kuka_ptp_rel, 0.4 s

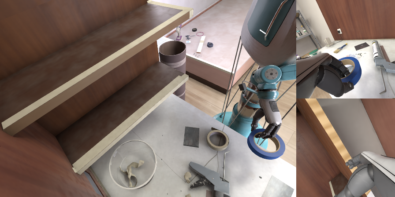R joints 99 43 -34 100 -92 73 -86, 439 -126 899, 10 95 -28, 100 -9 3, 96, tips 15 -12 123, 21 106 124, 4 106 125. L joints -36 -6 -7 120 122 84 -57, 184 336 161, 31 23 -92, 31 -94 -13, 11, tips 15 -35 124, 23 -61 125, 5 -60 125. Torso joints 499. Camera 502 651 777, 14 -65 -75, -99 -3 -16

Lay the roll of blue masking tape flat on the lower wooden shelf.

R: PTP_REL {A1 0.44, A2 -0.02, A3 -0.31, A4 -0.49, A5 0.22, A6 -0.06, A7 -0.23}
L: PTP_REL {A1 -0.27, A2 -1.25, A3 0.83, A4 0.27, A5 -0.61, A6 -1.09, A7 -0.83}
L: GRIP(0.0)
